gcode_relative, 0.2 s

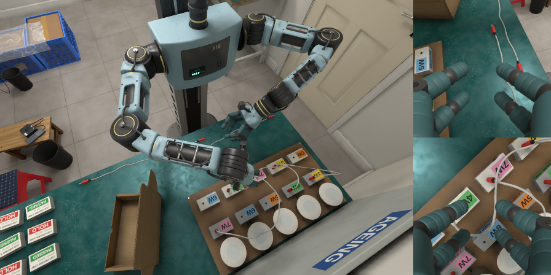R 555 -71 167, 1 32 -95, 64 72 25, 27, tips 19 -22 131, 19 22 131, -19 23 131, -19 -22 131. L 384 -31 177, -7 -75 -66, -96 22 -15, 28, tips 19 22 131, 19 -22 131, -19 -22 131, -19 22 131. Base. Camera 665 -276 816, -41 22 -88, 44 90 2

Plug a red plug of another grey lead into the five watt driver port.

T1 G91 G1 X9.0 Y16.9 Z8.3 A4.7 B4.5 C-4.2 S27.3
T2 G91 G1 X-10.2 Y-40.8 Z-17.6 A-3.8 B1.9 C2.1 S27.9
